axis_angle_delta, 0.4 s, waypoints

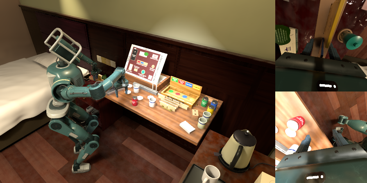R 454 -168 407, 0 0 -100, -94 -35 0, 74. L 231 641 105, 0 -1 -100, -75 -67 1, 48. Base. Camera 331 -1322 1239, 18 80 -57, 98 -21 0

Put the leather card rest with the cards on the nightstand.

right position: 0.0 0.0 0.0
left position: -2.3 5.1 -4.9; rotation: 0.35 -0.07 -0.93 2.0; gripper: 3.8
base: 0.0 0.0 0.0
